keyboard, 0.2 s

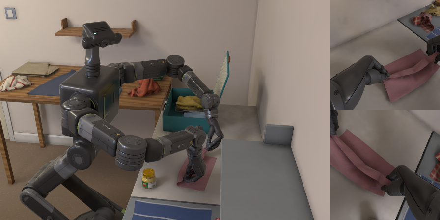R 92 909 1233, -54 80 25, 79 59 -17, 0, tips 14 45 124, 23 51 126, 4 50 125, -13 47 122, -28 49 110. L 196 890 1427, -51 79 -33, -82 -35 45, 0, tips 10 -50 123, 22 -50 126, 3 -55 129, -12 -47 122, -27 -49 109. Base. Camera 951, 0 44 90, 100 0 0

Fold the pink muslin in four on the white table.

R> d6 f3 s1 j2 L> d8 f8 s2
